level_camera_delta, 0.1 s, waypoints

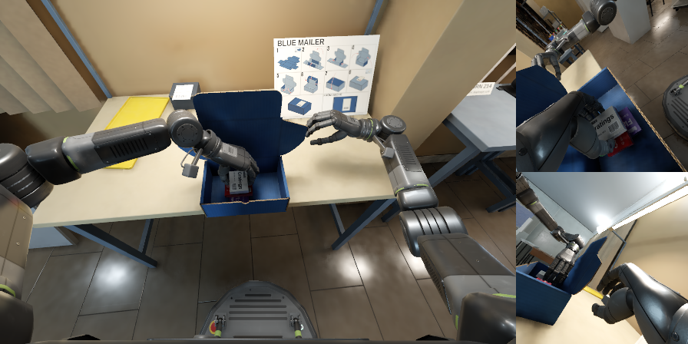R 166 419 449, -82 57 3, -57 -82 10, 24, tips 15 27 125, 21 66 125, 4 66 126, -13 67 122, -27 69 109. L -58 483 329, 0 100 0, -100 0 -7, 50, tips 15 -14 124, 21 -78 126, 4 -78 125, -13 -78 122, -27 -88 110. Base. Head 0 49. Camera 1336, 0 80 60, 100 0 0

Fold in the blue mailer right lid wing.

R463505504501489506499t500500500i500500501l500500500 L498517500500500500486t500485498i500509499m500504499r500502500l499498500 B500499500 E499500
